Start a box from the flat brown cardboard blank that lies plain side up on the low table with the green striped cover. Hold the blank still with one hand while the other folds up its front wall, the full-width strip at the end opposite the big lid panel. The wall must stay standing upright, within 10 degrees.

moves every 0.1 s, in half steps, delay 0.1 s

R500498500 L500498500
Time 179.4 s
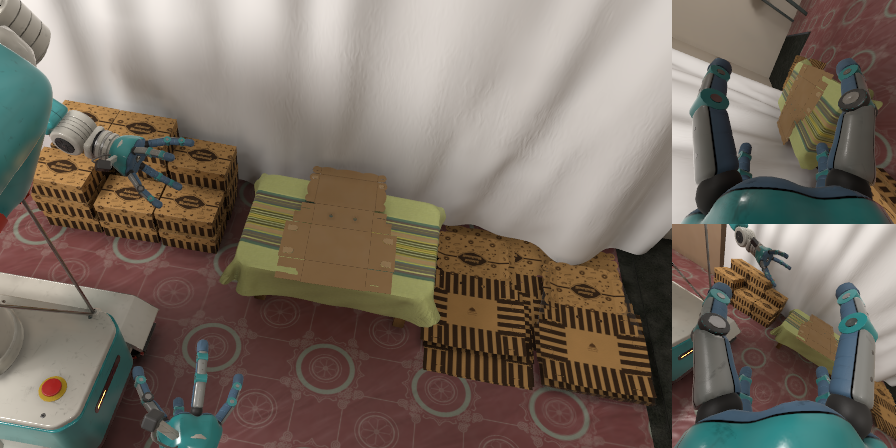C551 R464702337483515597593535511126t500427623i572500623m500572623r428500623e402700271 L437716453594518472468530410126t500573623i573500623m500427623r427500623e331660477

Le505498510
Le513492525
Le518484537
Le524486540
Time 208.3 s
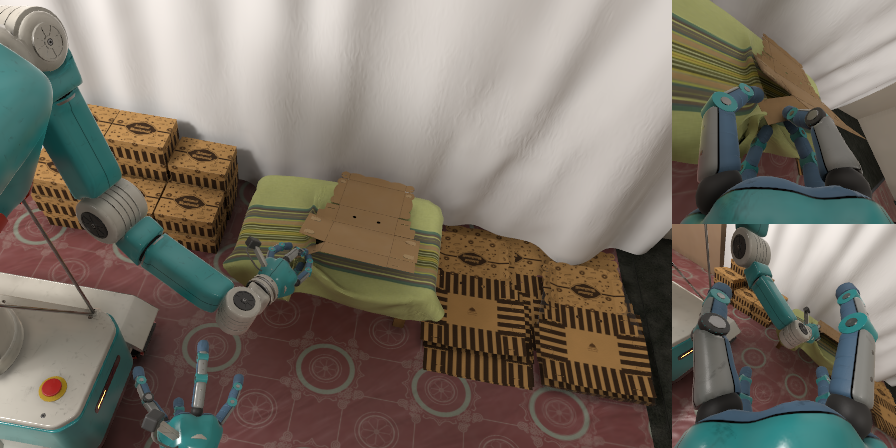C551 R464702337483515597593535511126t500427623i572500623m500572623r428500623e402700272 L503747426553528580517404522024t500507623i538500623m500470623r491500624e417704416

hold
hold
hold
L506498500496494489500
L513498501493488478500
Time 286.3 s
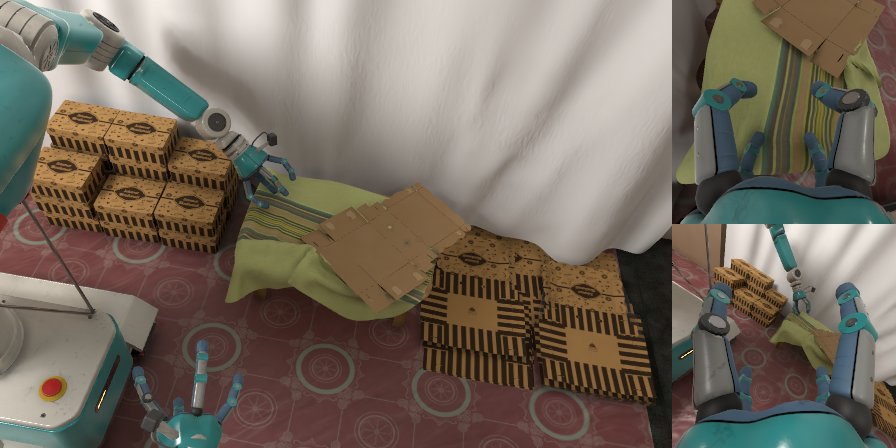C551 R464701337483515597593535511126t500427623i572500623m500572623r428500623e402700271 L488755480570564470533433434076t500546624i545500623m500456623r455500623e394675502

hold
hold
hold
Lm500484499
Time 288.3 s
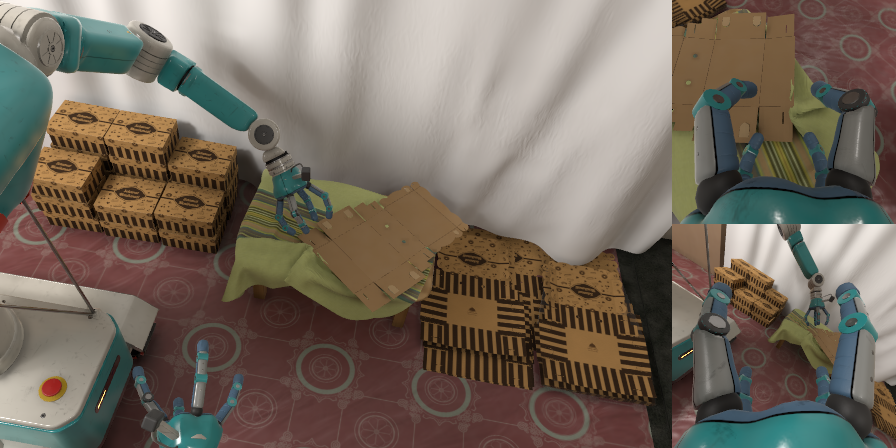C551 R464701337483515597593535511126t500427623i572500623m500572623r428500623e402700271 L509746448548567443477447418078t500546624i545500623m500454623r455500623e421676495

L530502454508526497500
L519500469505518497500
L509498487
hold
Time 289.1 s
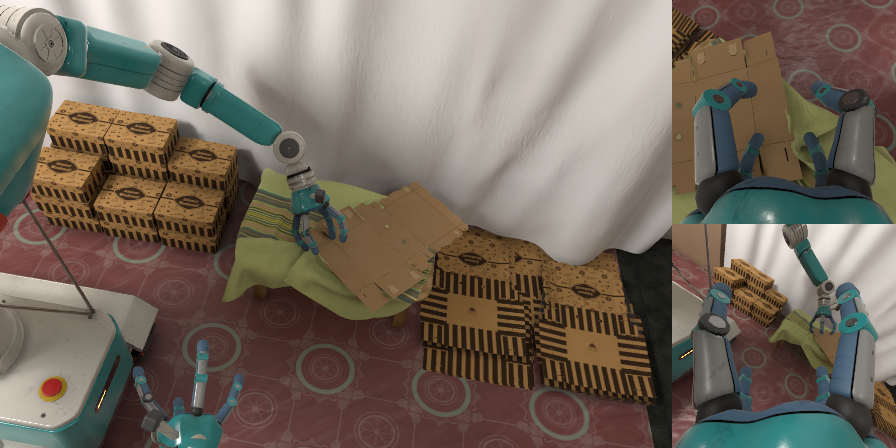C551 R464701337483515597593535511126t500427623i572500623m500572623r428500623e402700271 L515747437539569439459453421078t500546624i545500623m500454623r455500623e431679487

L479526503514510475500
L487524497511504475500
L493522499
L497518497501500496500
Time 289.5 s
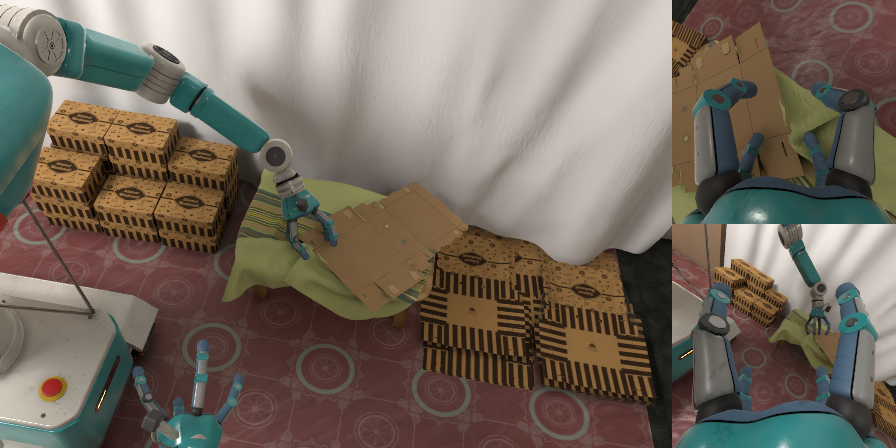C551 R464701337483515597593535511126t500427623i572500623m500572623r428500623e402700271 L511753438546568443447469421078t500546624i545500623m500454623r455500623e425683487

L502510491e509502492
L504504480e514498493
L507502477499500504500r495500501e513502488
L507502477496500507500r493500501
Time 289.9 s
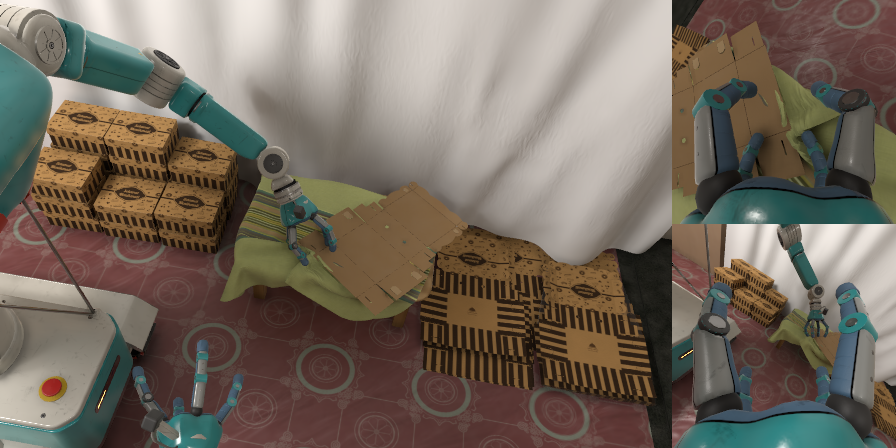C551 R464701337483515597593535511126t500427623i572500623m500572623r428500623e402700271 L512755436547568443447471421078t500546624i545500623m500454623r460500622e426683486

L506504487491500516500
L508508497487500523500r492500501
L507508501487500523500r491500501
L504506501490500518500m500501501r490500501
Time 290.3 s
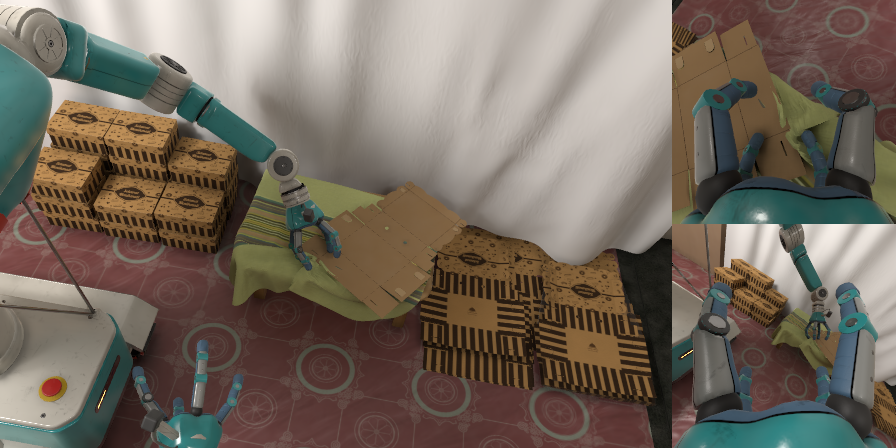C551 R464701337483515597593535511126t500427623i572500623m500572623r428500623e402700271 L514756434539569439451460423078t500546624i545500623m500454623r460500623e431684482

L500506500494500510500r489500501
hold
Lr489500500
Lm500498500
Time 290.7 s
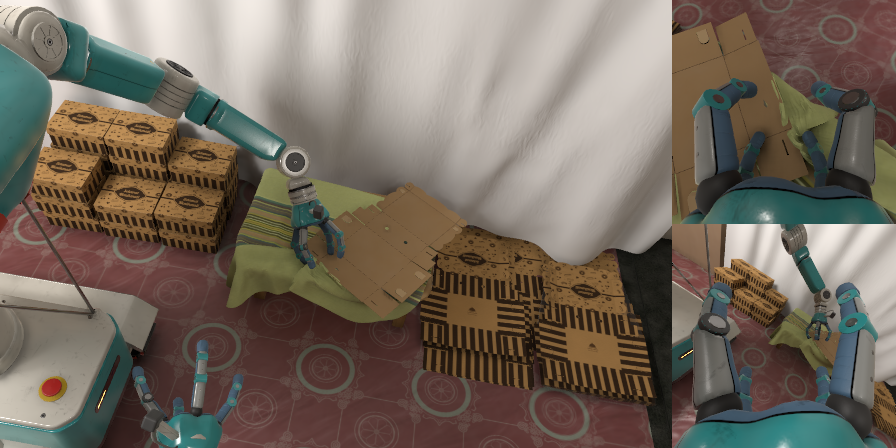C551 R464701337483515597593535511126t500427623i572500623m500572623r428500623e402700271 L515756434534569436454453425075t500546624i545500623m500457623r458500623e434684479

Lm500497500r488500500
hold
Lr487500500
Lm500496500
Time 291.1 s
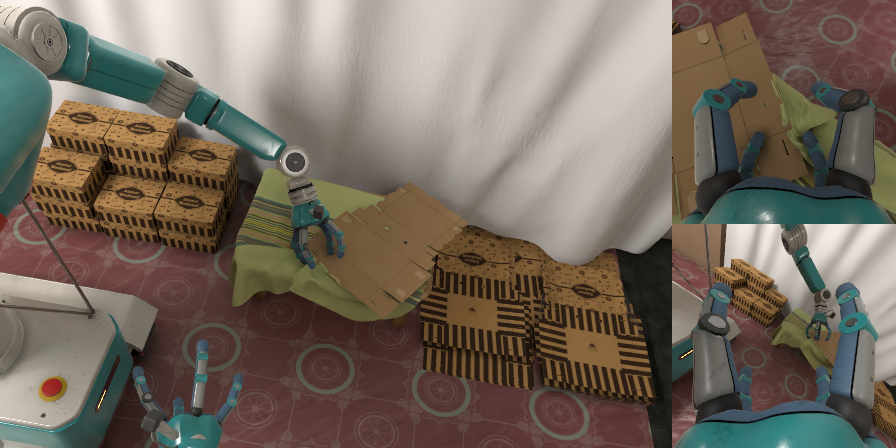C551 R464701337483515597593535511126t500427623i572500623m500572623r428500623e402700271 L515756434534569436454453425076t500546624i545500623m500457623r458500623e434684479

Lr486500500
hold
Lm500496501r486500500
Lr485500500
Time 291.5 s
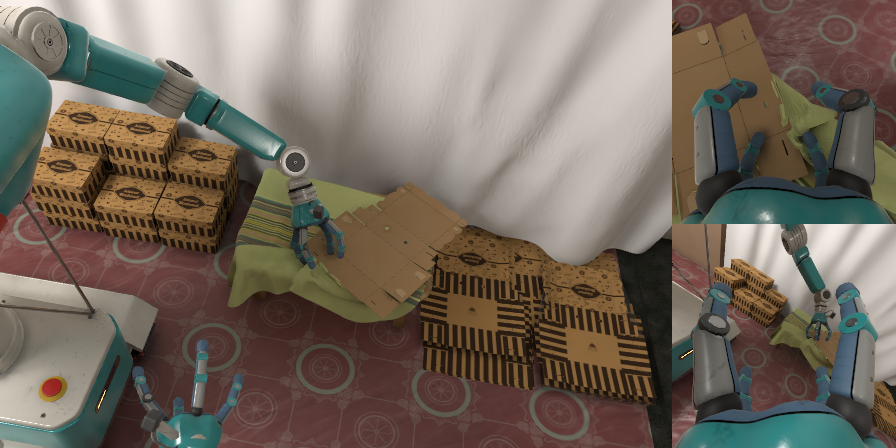C551 R464701337483515597593535511126t500427623i572500623m500572623r428500623e402700271 L515756434534569436454453425076t500546624i545500623m500456623r457500623e434684479

Lm500495501
L496506499r485500500
Lr485500500
hold
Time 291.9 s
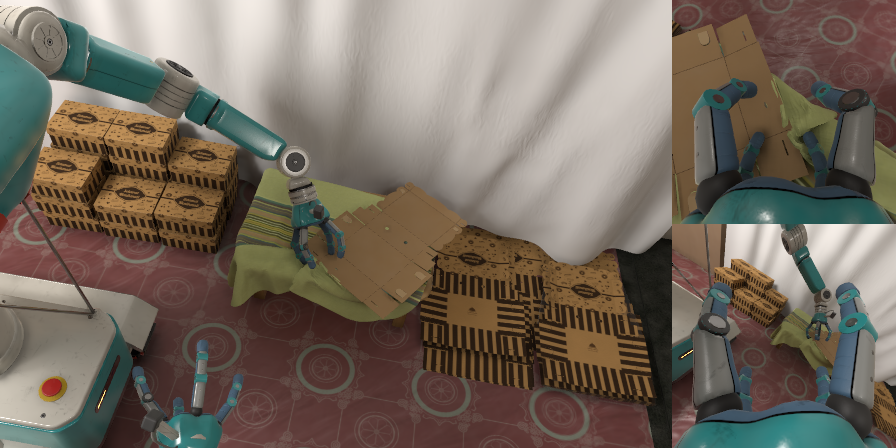C551 R464701337483515597593535511126t500427623i572500623m500572623r428500623e402700271 L515756434534569436454453425077t500546624i545500623m500455623r456500623e434684479

hold
Lr485500499
hold
hold
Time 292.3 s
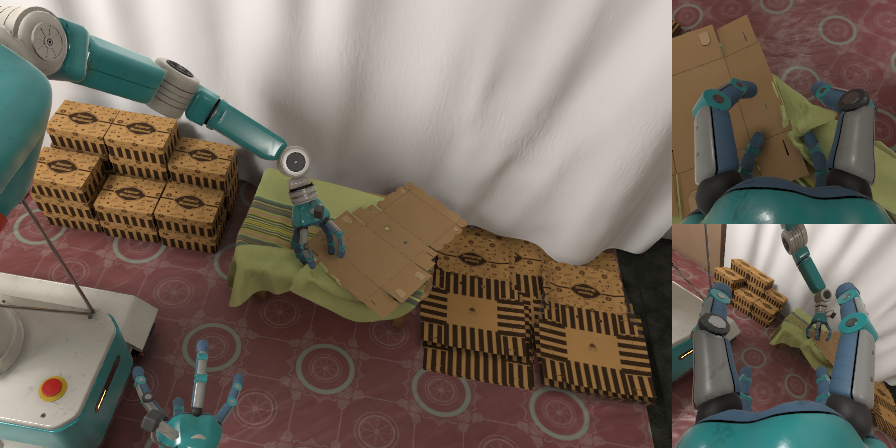C551 R464701337483515597593535511126t500427623i572500623m500572623r428500623e402700271 L515756434534569436454453425078t500546624i545500623m500455624r456500623e434684479

hold
L493508499
Lm500497500
hold
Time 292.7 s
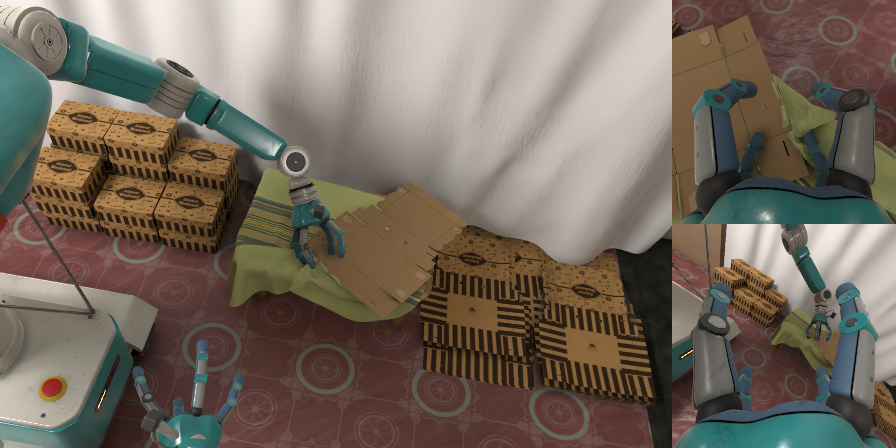C551 R464701337483515597593535511126t500427623i572500623m500572623r428500623e402700271 L515756434534569436454453425078t500546624i545500623m500454624r455500623e434684479

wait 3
Lr486500500
Lm500498499
hold
hold
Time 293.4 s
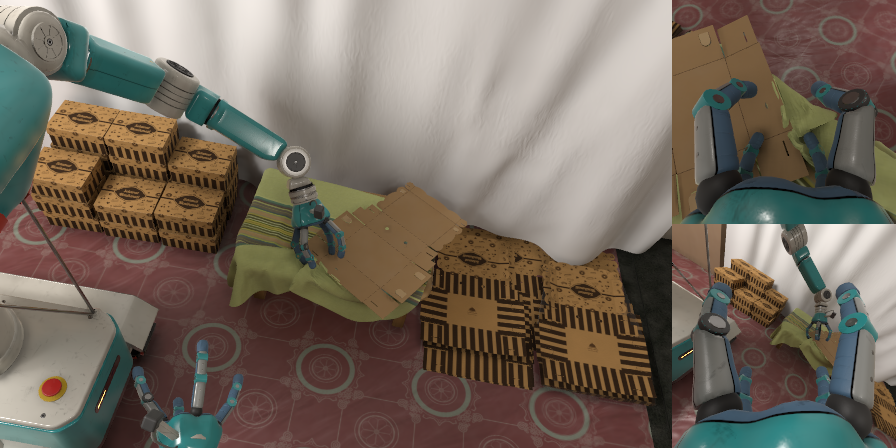C551 R464701337483515597593535511126t500427623i572500623m500572623r428500623e402700271 L515756434534569436454453425078t500546624i545500623m500454623r455500623e434684479

Lt500501500i501500501m500497500r484500500
L493504496t500509500i510500501m500488500r474500498
L490502494t500517500i518500500m500477499r463500494
L490504494t500525499i524500499m500467496r453500487
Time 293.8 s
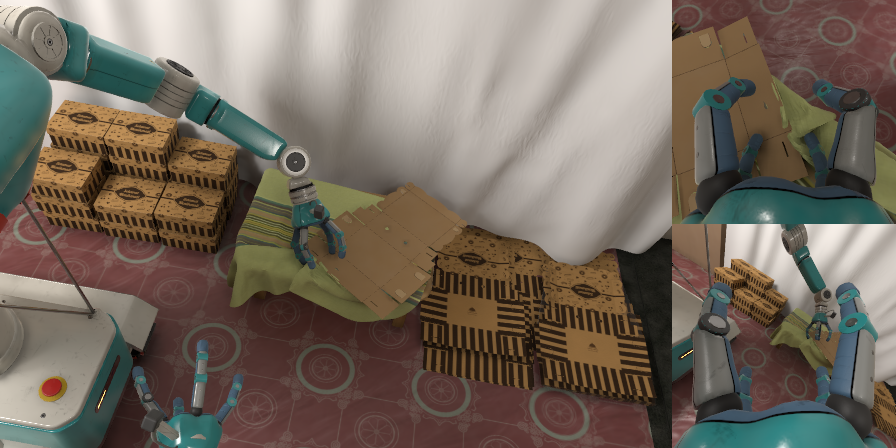C551 R464701337483515597593535511126t500427623i572500623m500572623r428500623e402700271 L515755433534569436454453425088t500550624i550500624m500449623r452500624e434684479

L488508495t500517500i520500499m500468493r455500485
L486512495m500475492
L480518496t500504500m500486494
L478520494m500495498r467500482
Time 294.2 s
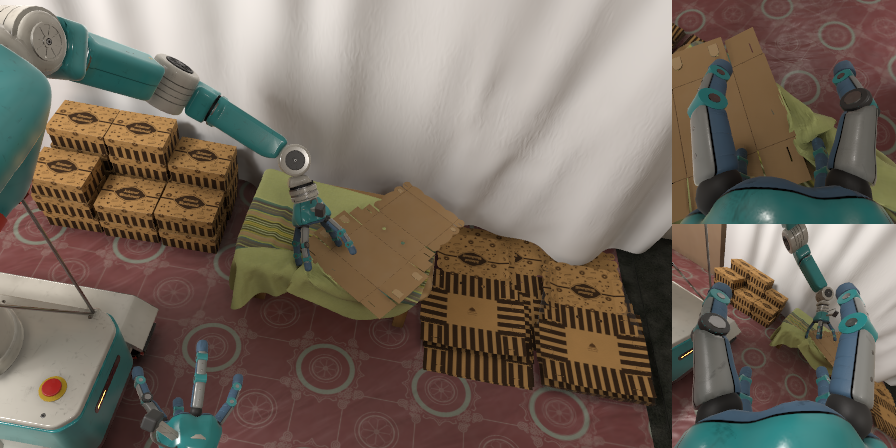C551 R464701337483515597593535511126t500427623i572500623m500572623r428500623e402699271 L515753432534569436454452425126t500571624i573500623m500415617r436500626e434683481

L481520494m500509505r468500481
L481520494m500513507r468500480
L480520496m500513506
L480520496m500506502r472500480
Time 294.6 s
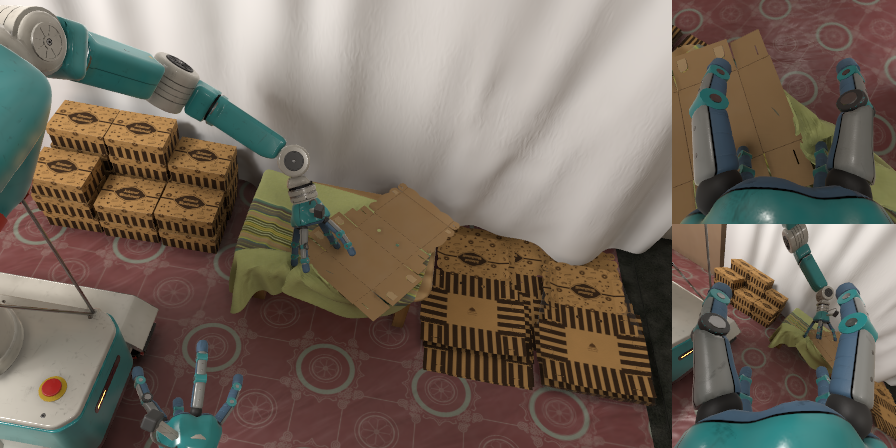C551 R464701337483515597593535511126t500427623i572500623m500572623r428500623e402700271 L514752431533569436455452425126t500573623i573500623m500424623r428500625e434683481

L481518494m500501499
L483518495m500498498
L484516497m500497497r480500484
L484516497r485500487
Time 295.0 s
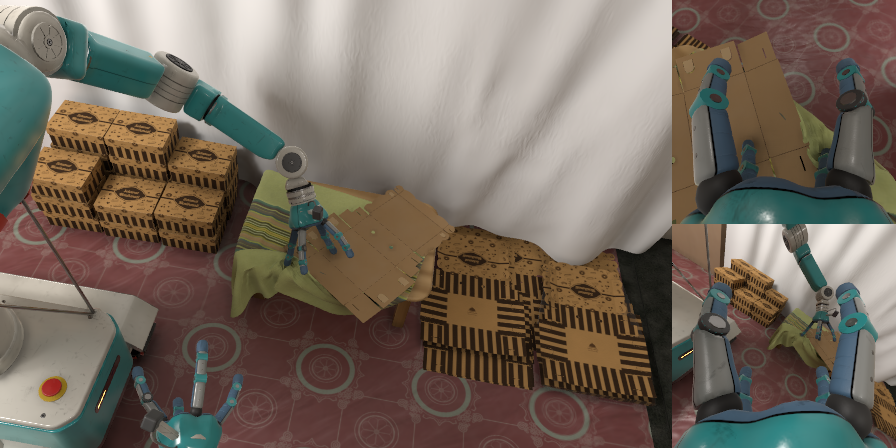C551 R464701337483515597593535511126t500427623i572500623m500572623r428500623e402700271 L513752430532570436455451425126t500573624i573500623m500431626r416500618e434682482

L484514497r490500490
L484512497m500497498r494500493
L487510497r497500494
L488510495r500500496
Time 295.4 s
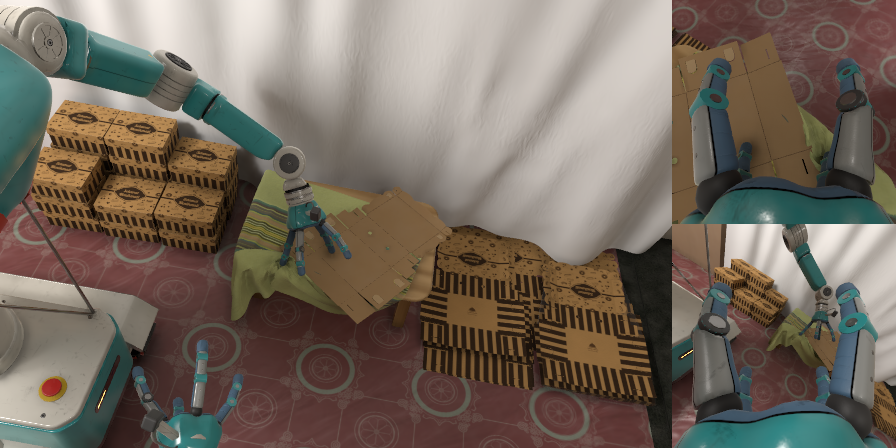C551 R464701337483515597593535511126t500427623i572500623m500572623r428500623e402700271 L512752429532570436455452425126t500573623i573500623m500428623r413500616e433682483

Lr502500498
Lr504500502
Lr505500503
Lr506500505
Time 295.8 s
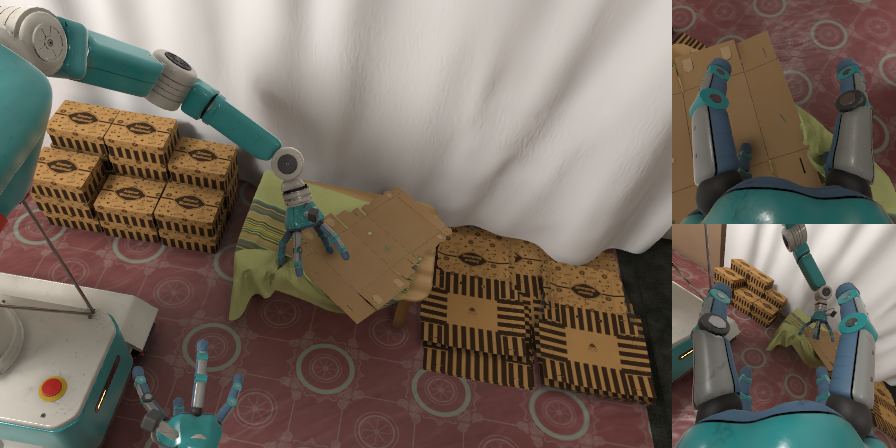C551 R464701337483515597593535511126t500427623i572500623m500572623r428500623e402700271 L511753429532570436455452425126t500573623i573500623m500427623r416500614e433682483

Lr509500507
Lr511500508
Lr513500508
L497508495r515500508
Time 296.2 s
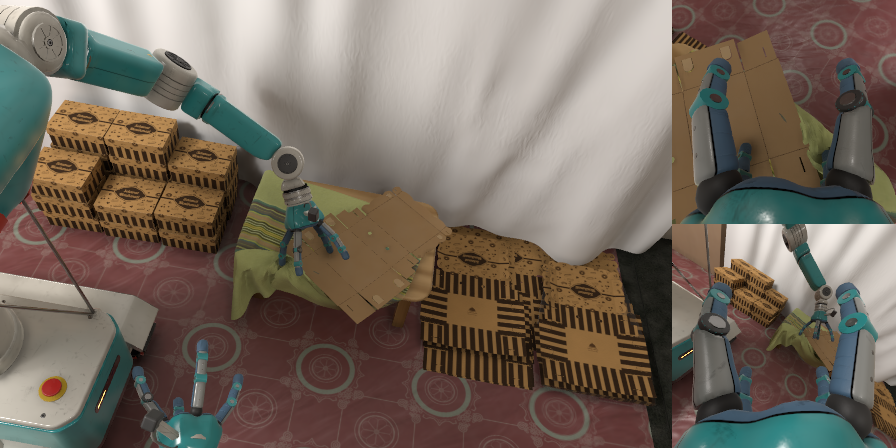C551 R464701337483515597593535511126t500427623i572500623m500572623r428500623e402700271 L511752429531571436455452425126t500573623i573500623m500427623r417500617e433682483

Lr516500508
Lr515500507
Lr514500506
hold
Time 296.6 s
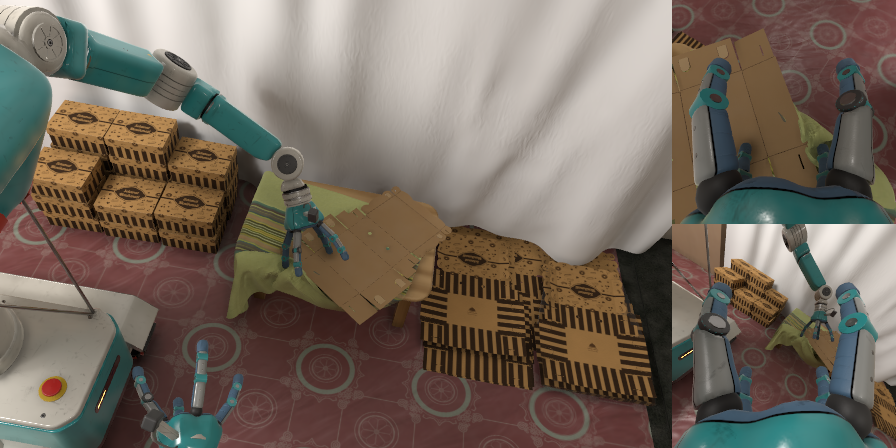C551 R464701337483515597593535511126t500427623i572500623m500572623r428500623e402700271 L511753429531570436455452425126t500573624i573500623m500427623r427500623e433682483

Lr509500504
Lr506500502
Lr503500501
Lr502500500
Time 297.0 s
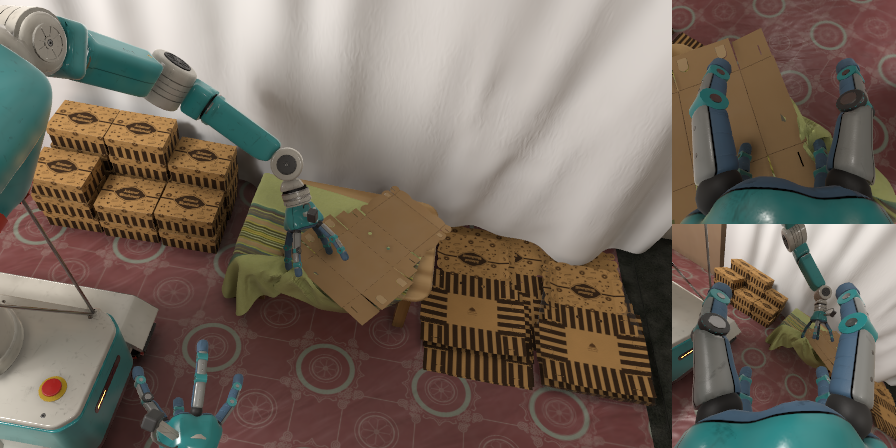C551 R464701337483515597593535511126t500427623i572500623m500572623r428500623e402700271 L511753429532570436455452425126t500573624i573500623m500427623r434500626e432682483

Lr499500500
Lr498500500
Lr497500499
Lr496500499
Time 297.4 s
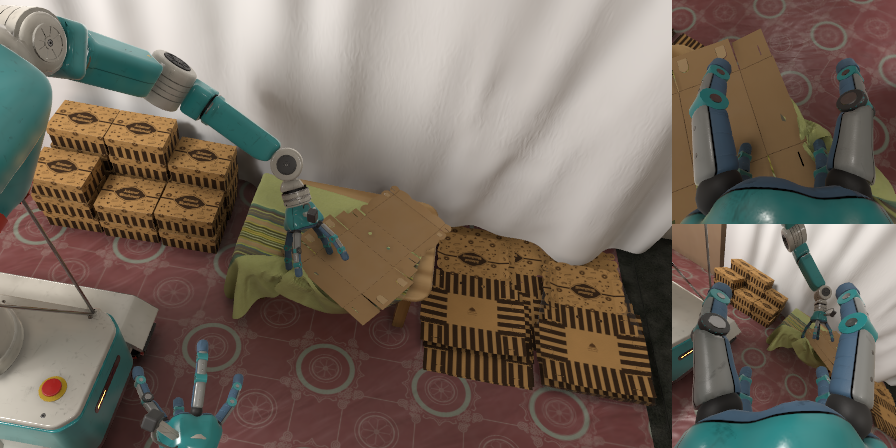C551 R464701337483515597593535511126t500427623i572500623m500572623r428500623e402700271 L511753429532570436455452425126t500573624i573500623m500427623r433500626e432682483

Lr495500498
Lr494500497
Lr493500497
Lr493500497
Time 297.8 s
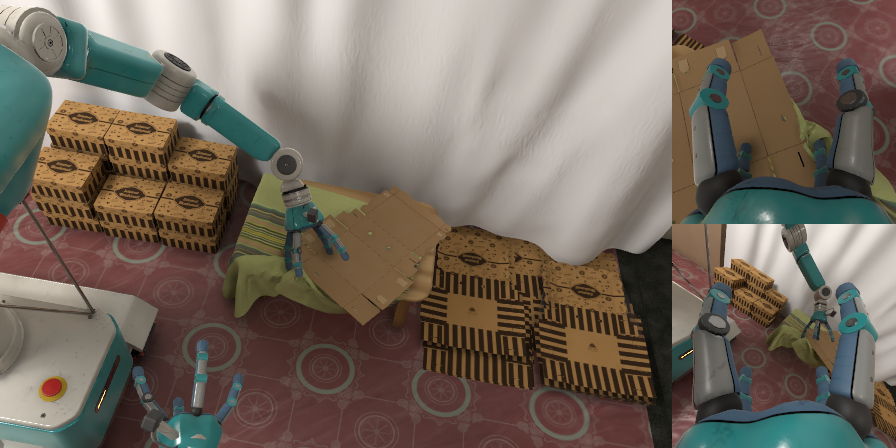C551 R464701337483515597593535511126t500427623i572500623m500572623r428500623e402700271 L511753428532570436455452425126t500573624i573500623m500427623r432500625e432682483

Lr492500497
Lr491500496
Lr491500496
Lr490500495
Lr489500495
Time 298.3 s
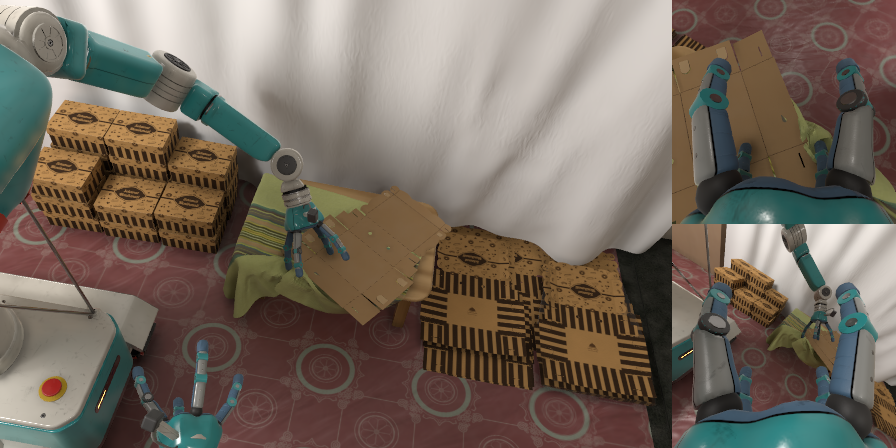C551 R464701337483515597593535511126t500427623i572500623m500572623r428500623e402700271 L511753428533569436455452425126t500573624i573500623m500427623r431500624e432683483

hold
Lr488500495
L496506502499500502500
L497508503498500506500r487500495
L503508503496500507500
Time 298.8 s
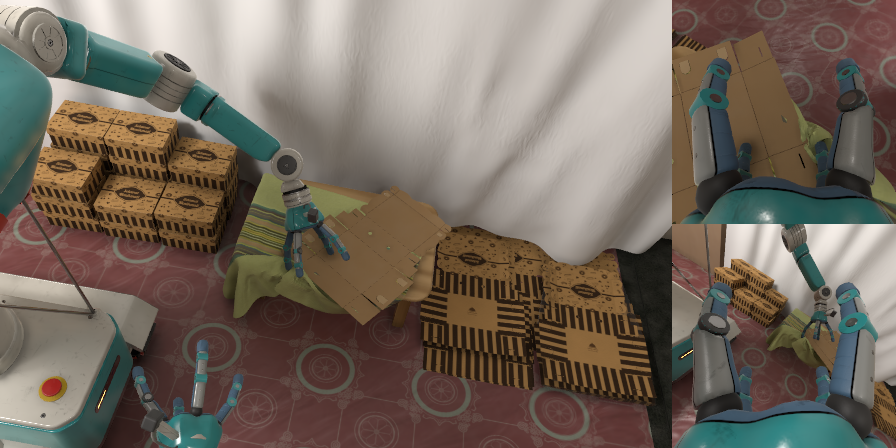C551 R464701337483515597593535511126t500427623i572500623m500572623r428500623e402700271 L511753428532569436455451425126t500573624i573500623m500427623r430500624e433683482

L510506506
L519508506
L529508509r496500498
L535508512m500496498r501500500
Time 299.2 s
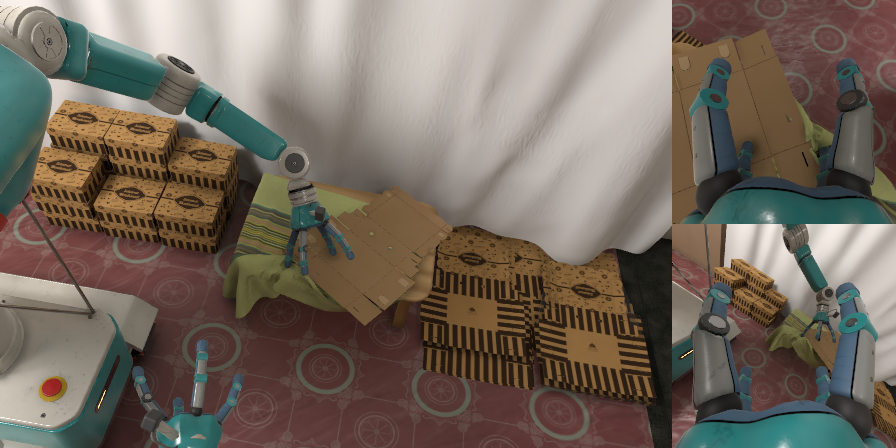C551 R464701337483515597593535511126t500427623i572500623m500572623r428500623e402700271 L514753429530569435457449426126t500573623i573500623m500430624r419500620e435683480

L536508513m500494498r504500502
L530508511r508500504
L522508508m500492497r510500505
L513508506m500490496r512500506
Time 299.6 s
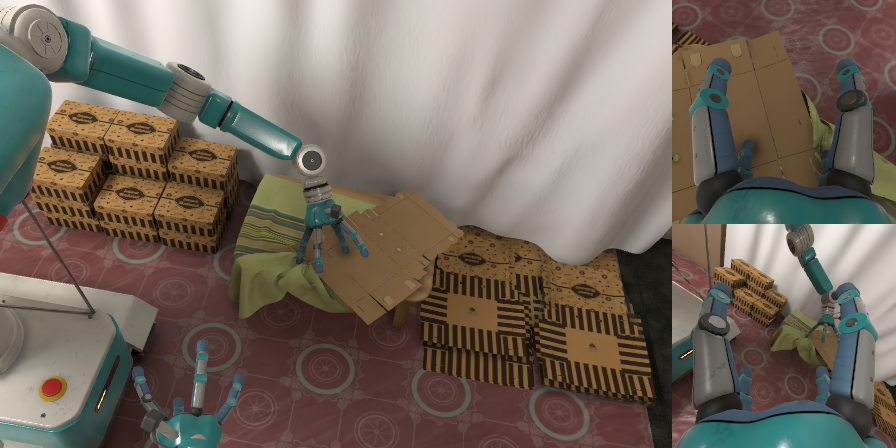C551 R464701337483515597593535511126t500427623i572500623m500572623r428500623e402700271 L522753431530570435457449426126t500573623i573500623m500432625r416500618e442682474

L506508502m500490496r513500506
Lm500489496r513500506
Lm500489496r513500506
Lm500489495r513500505
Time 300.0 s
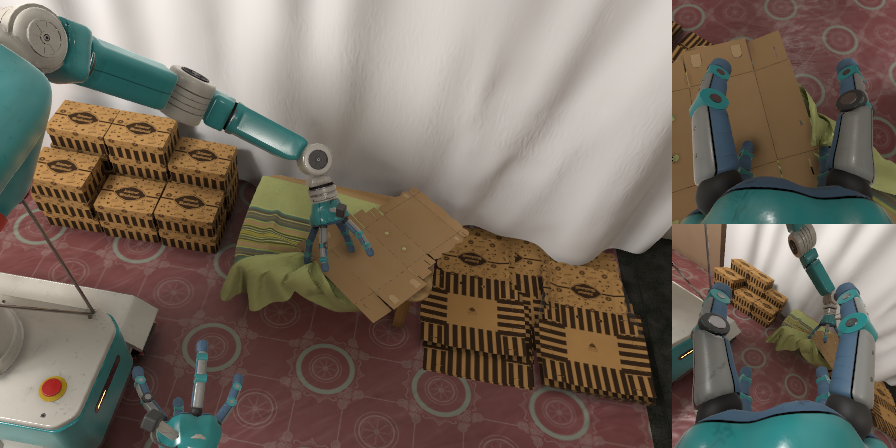C551 R464701337483515597593535511126t500427623i572500623m500572623r428500623e402700271 L524753432530570435457449426126t500573623i573500623m500430624r422500621e444682472

L497508503499500502500r512500504
Lm500490495
Lm500490495
hold
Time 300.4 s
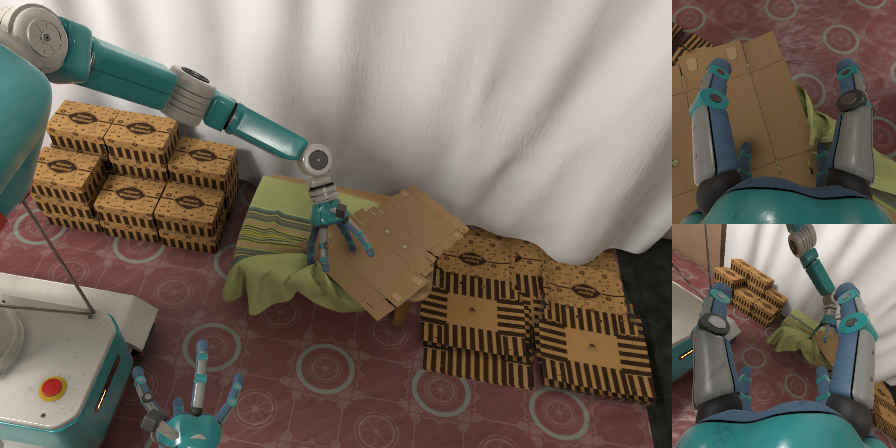C551 R464701337483515597593535511126t500427623i572500623m500572623r428500623e402700271 L524753432530570435456450426126t500573624i573500623m500427623r428500623e444682472

hold
hold
hold
Lr506500502
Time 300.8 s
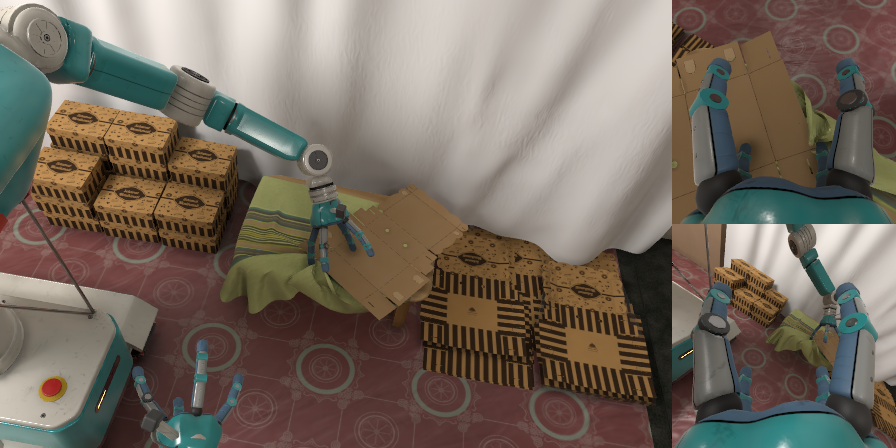C551 R464701337483515597593535511126t500427623i572500623m500572623r428500623e402700271 L524753432531570435456450426126t500573624i573500623m500426623r429500624e444682472

hold
Lm500493496r505500502
Lm500493497
Lr505500502
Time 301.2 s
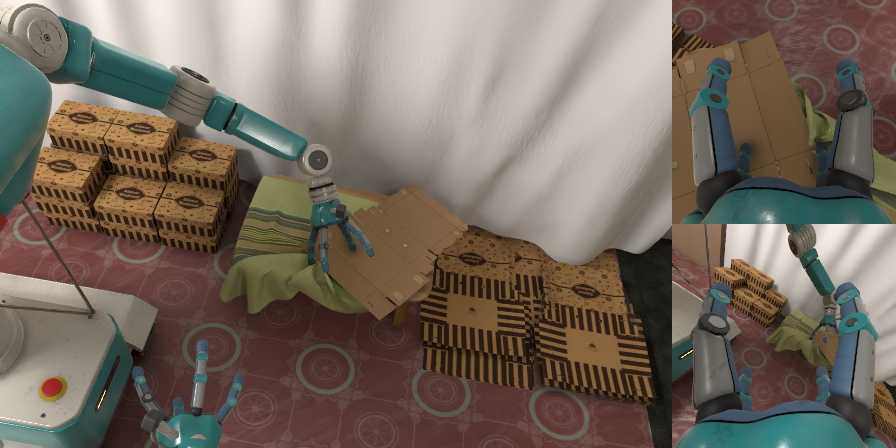C551 R464701337483515597593535511126t500427623i572500623m500572623r428500623e402700271 L524753432531570435456450426126t500573624i573500623m500426623r429500624e444682472

Lr505500502
hold
Lm500493497r504500502
hold
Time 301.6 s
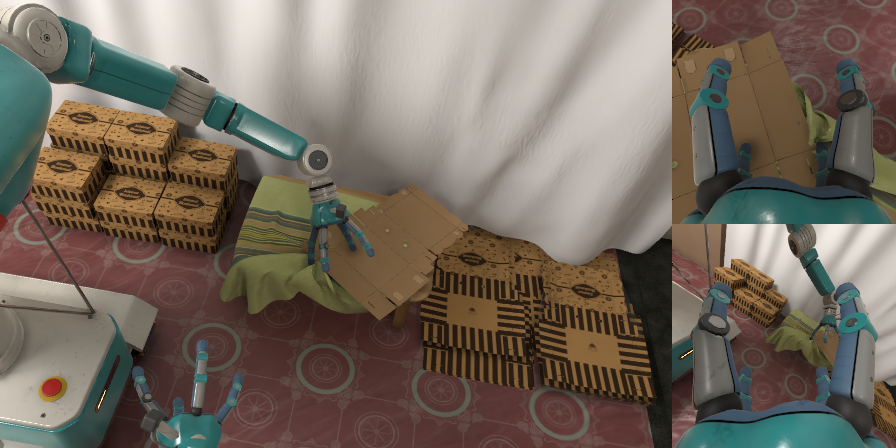C551 R464701337483515597593535511126t500427623i572500623m500572623r428500623e402700271 L524753432531570435456450425126t500573624i573500623m500427623r428500624e444682472

L495508503t500497500i496500500m500500499r502500501
L489506504501498496500t500488500i488500500m500511500r500500499
L483504501505500488500i488500500m500512500r499500499
L484504500505500488500t500490499i489500500m500512500
L489506501t500494500i489500500m500511500
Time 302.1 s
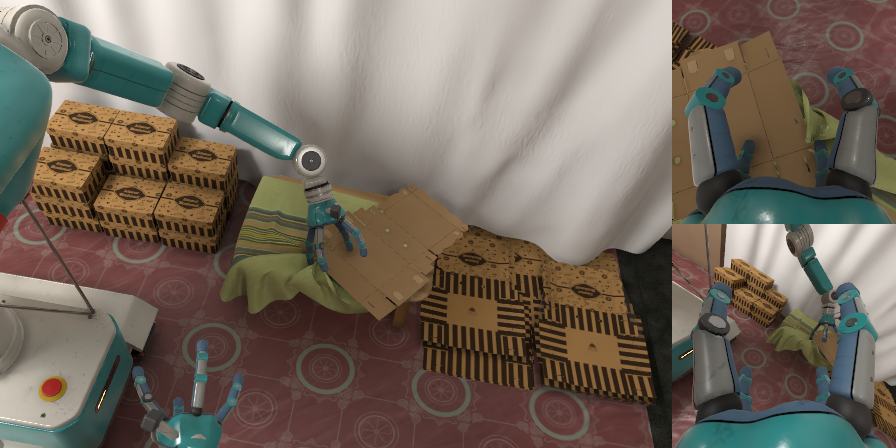C551 R464701337483515597593535511126t500427623i572500623m500572623r428500623e402700271 L523752432534570437454454424112t500562624i562500623m500437623r432500625e441683475

L489508501500500497500t500494500i489500500m500511500
L489510501t500495500i490500500m500512500
L489512501t500495500i496500500m500504500
L487512499500500497500t500495500i496500500m500505500
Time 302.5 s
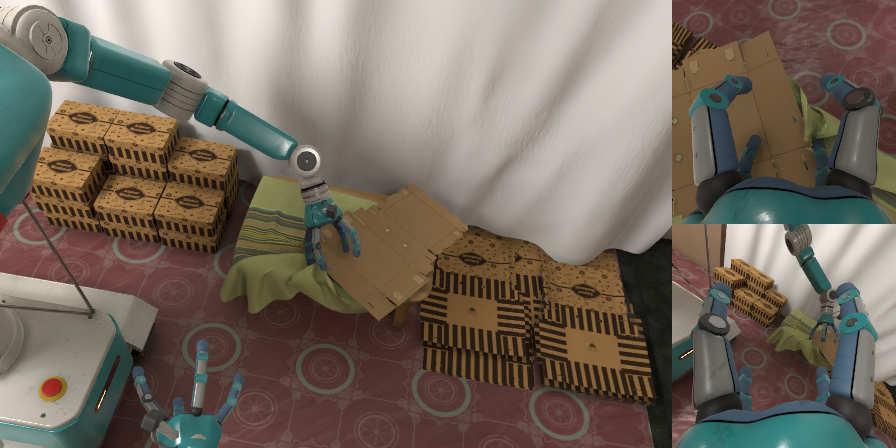C551 R464701337483515597593535511126t500427623i572500623m500572623r428500623e402700271 L522753432535570438453455424092t500555624i550500623m500449623r436500626e439683476

L487512499t500494500i498500500
L487514499t500498500i489500499m500512499r505500500
L489514498500500497500t500485499i470500494m500530494r526500500
L489514498501500496500t500471494i455500483m500545483r547500492
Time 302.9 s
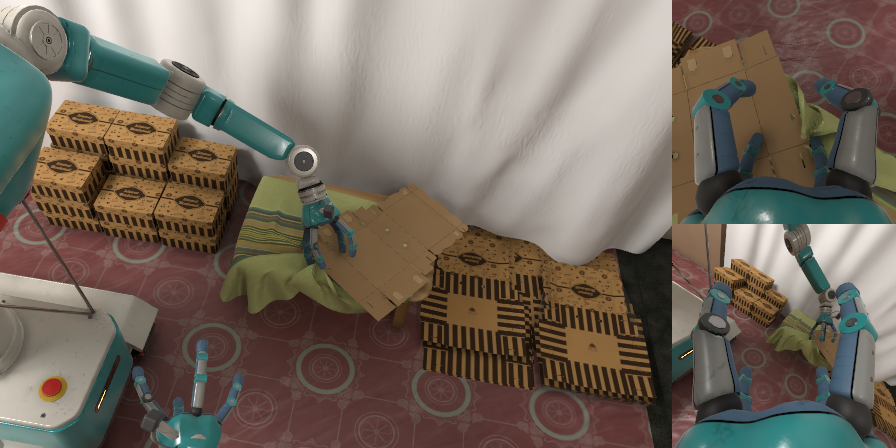C551 R464701337483515597593535511126t500427623i572500623m500572623r428500623e402700271 L520753433535570438453456424080t500550624i544500623m500456623r443500626e438683477

L491508498t500466490i456500478m500544478r550500485
L493500499t500506500i520500504m500480504r496500496
L493500502500500497500t500523504i538500512m500462512r473500501
L494500500r468500505
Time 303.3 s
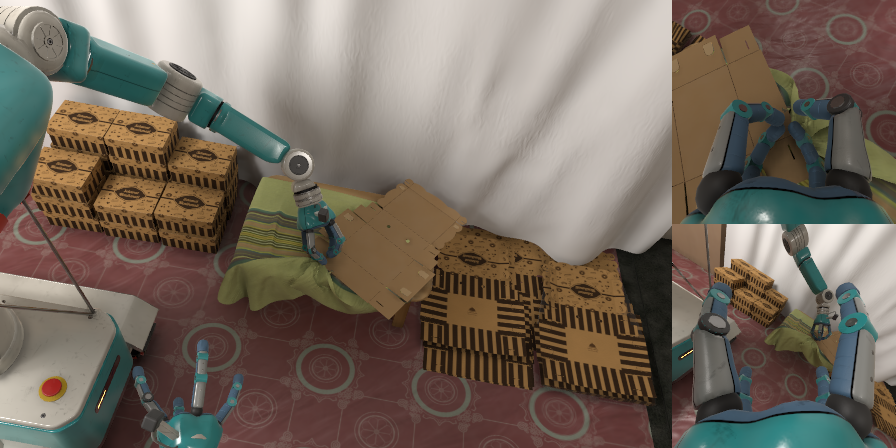C551 R464701337483515597593535511126t500427623i572500623m500572623r428500623e402700271 L518756432537569438452457423032t500529620i517500617m500484617r478500620e436684478

L497500500499500502500t500512501r483500501
L499502502498500506500i508500500r492500500
L500506503495500512500r493500500
L502506504493500517500r492500500
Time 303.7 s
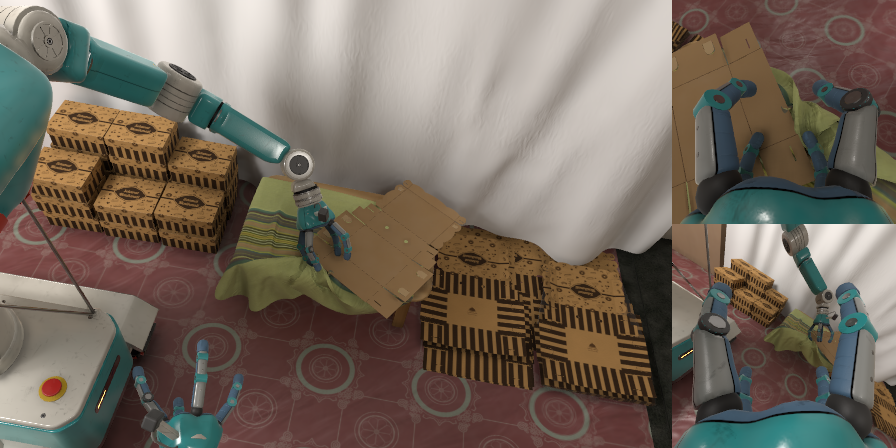C551 R464701337483515597593535511126t500427623i572500623m500572623r428500623e402700271 L518756433535569437453455424080t500547623i546500623m500454623r458500623e436685477

L502506504494500513500m500498500r491500500
Lm500497500r491500500
Lm500496500
Lm500495500r492500500
Lr491500499
